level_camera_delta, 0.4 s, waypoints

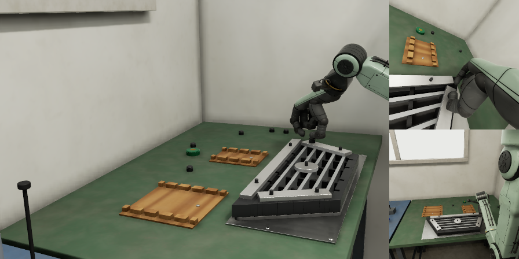R 314 359 1244, -1 100 -1, -45 0 89, 11, tips 22 35 126, 24 79 131, 8 52 89, -13 48 79. Base. Camera 417, -1 25 97, 100 4 0

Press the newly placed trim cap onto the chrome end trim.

R500495525501500499504t501496507i500500500m500500499r500500500 B501500500
